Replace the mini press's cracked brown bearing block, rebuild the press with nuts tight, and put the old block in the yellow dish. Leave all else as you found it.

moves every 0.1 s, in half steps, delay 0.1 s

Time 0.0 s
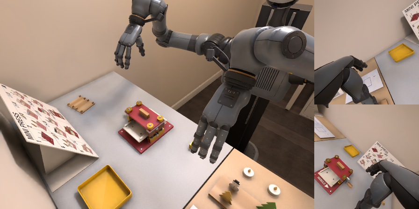C543 R471594423500600500442500419096t517487622i529606624m506607625r482607621e506607506 L528590318501600499559500581096t517513622i529394623m506393625r482393621e627569332

hold
R500496500 L500496500
R500484500e500484500 L500484500e500484500
R502470500e500470500 L500470500e500468500
R502456502e500458500 L502456502e500458500
R502448502e498452498 L502448502e498456502
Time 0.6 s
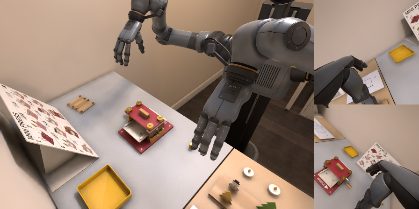C543 R471587423500600500442500419096t517487622i529606624m506607625r482607621e506601506 L528584318501600499559500581096t517513622i529394623m506393625r482393621e627563332

R500452500e498454498 L500452500e498456502
R500460500e500460500 L500460500e500460500
R498460500e500460500 L500460500e500460500
R500458500e500460500 L500458500e500460500
R502458500e500458500 L500458500e500460500
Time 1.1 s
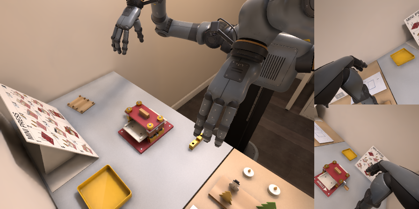C543 R471575423500600500442500419096t517487622i529606624m506607625r482607621e505589505 L528571318501600499559500581096t517513622i529394623m506393625r482393621e627552332

R502460500e500460500 L500460500e500460500
R500462500e500462500 L500464500e502460500
R500462500e500462500 L500462500e502460500
R500468500e502466502 L502466500e502464498
R500480500e503476504 L502478500e503472495
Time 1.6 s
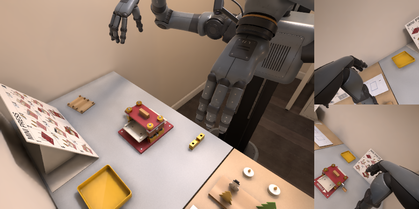C543 R471565423500600500442500419096t517487622i529606624m506607625r482607621e505579505 L528561318501600499559500581096t517513622i529394623m506393625r482393621e627541332

R500492500
hold
hold
hold
hold
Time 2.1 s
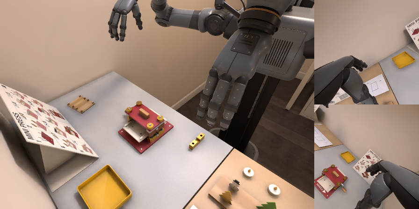C543 R471564423500600500442500419096t517487622i529606624m506607625r482607621e506577506 L528560318501600499559500581096t517513622i529394623m506393625r482393621e627539331

B502500497
B510500484
B522499466
R493504497 L491504497 B531499452
R488506498 B532499451
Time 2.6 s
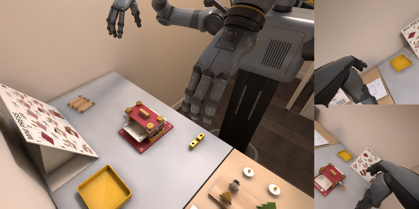C543 R466563430500600500435500424096t517487622i529606623m506607625r482607621e506577509 L514560320500600499565501576096t517513622i529394623m506393625r482393621e613539325

B526499461
B514500479
R515492506
R519490503 L519490503
R512494498
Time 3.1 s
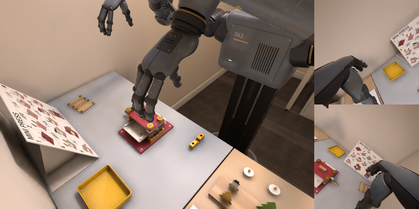C543 R460564436500600500430500429096t517487622i529606623m506607625r482607621e507577512 L499560323501600499571500570096t517513622i529394623m506393625r482393621e599539320

hold
hold
hold
hold
hold
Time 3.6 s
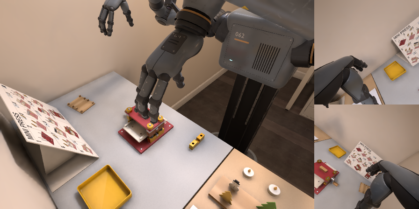C543 R459564435501600500430500429096t517487622i529606623m506607625r482607621e507577511 L499560322501600499571500571096t517513622i529394623m506393625r482393621e600539320

hold
hold
Rm500497500
Rm500480498r501487501
Rm500453484r503461495
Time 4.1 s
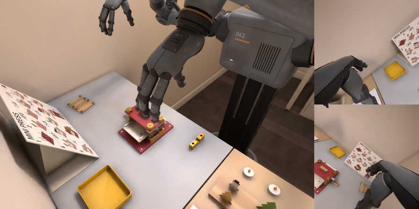C543 R460564435501600500430500429096t517487622i529606623m506600624r482603622e507577511 L499560322501600499571500571096t517513622i529394623m506393625r482393621e600539320

Ri500499500m500445461r505440469
Rm500461456r503450452
Rm500485469r501476454
Rm500497487
Rm500500495r500500491
